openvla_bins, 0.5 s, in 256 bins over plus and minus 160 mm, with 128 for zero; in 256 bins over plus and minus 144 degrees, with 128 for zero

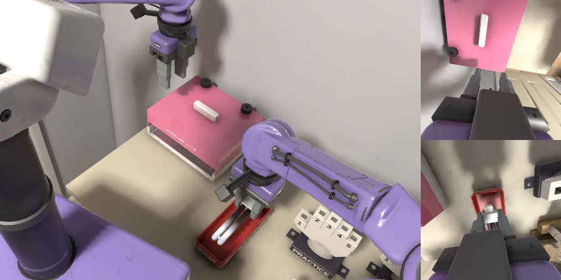R 81 138 808, -9 63 77, 75 55 -36, 31. L -86 -144 867, -11 65 75, -63 54 -56, 42. Base. Camera 749, 11 -65 -75

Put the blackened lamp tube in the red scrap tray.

124 147 151 128 128 128 40 128 128 128 128 128 128 115 128 128 128
